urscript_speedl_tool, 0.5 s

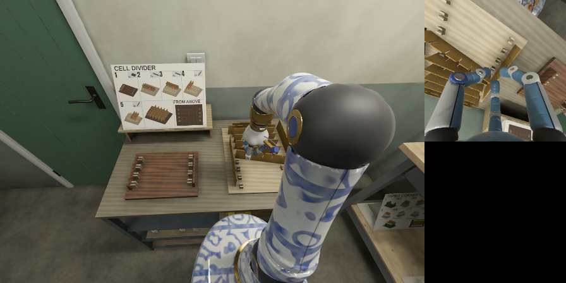R 157 551 423, 0 100 1, -100 0 -3, 20, tips 0 -18 147, 16 9 147, -16 9 147. Base. Head -3 49. Camera 741, 0 75 66, 100 0 0

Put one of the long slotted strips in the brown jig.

speedl(in_tool([0.048, 0.074, 0.038, 0.00, 0.00, 0.00]), a=5)
rq_move(218)
set_thumb([0.000, 0.000, 0.000])
set_index([0.000, 0.000, 0.000])
set_middle([0.000, 0.000, 0.000])
set_base([0.000, 0.000, 0.000])
set_head([0.00, 0.00])
